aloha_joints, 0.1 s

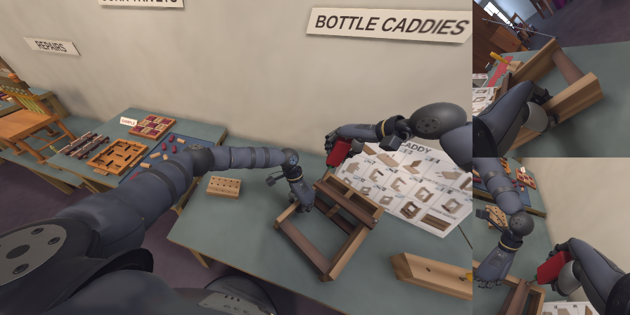R joints 82 51 -74 99 90 -60 -6, 575 -158 303, 5 4 -100, 60 79 7, 31, tips -7 23 120, 22 65 124, 6 73 125, -12 71 122, -27 68 109. L joints 67 6 -88 66 104 -62 -74, 477 -101 74, 5 -3 -100, 53 85 0, 13, tips 15 -31 124, 22 -59 125, 4 -60 125, -12 -60 121, -28 -60 109. Torso joints 761. Base. Head 20 47. Camera 124 27 673, 64 23 -73, 34 -94 0
[1.165, 0.109, -1.543, 1.145, 1.815, -1.090, -1.290, 0.14, 0.015, -0.031, 0.124, 0.022, -0.059, 0.125, 0.004, -0.060, 0.125, -0.012, -0.060, 0.121, -0.028, -0.060, 0.109, 1.430, 0.886, -1.292, 1.728, 1.566, -1.040, -0.112, 0.32, -0.007, 0.023, 0.120, 0.022, 0.065, 0.124, 0.006, 0.073, 0.125, -0.012, 0.071, 0.122, -0.027, 0.068, 0.109, 0.761, 0.000, 0.000, 0.000, 0.346, 0.820]

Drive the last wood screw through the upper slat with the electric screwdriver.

[1.165, 0.110, -1.542, 1.146, 1.815, -1.090, -1.288, 0.00, 0.018, -0.049, 0.118, 0.020, -0.049, 0.123, 0.004, -0.054, 0.123, -0.012, -0.058, 0.121, -0.028, -0.060, 0.109, 1.420, 0.885, -1.296, 1.722, 1.569, -1.034, -0.117, 0.17, 0.009, 0.055, 0.113, 0.021, 0.050, 0.118, 0.004, 0.059, 0.120, -0.011, 0.069, 0.122, -0.027, 0.069, 0.109, 0.761, 0.000, 0.000, 0.000, 0.346, 0.820]
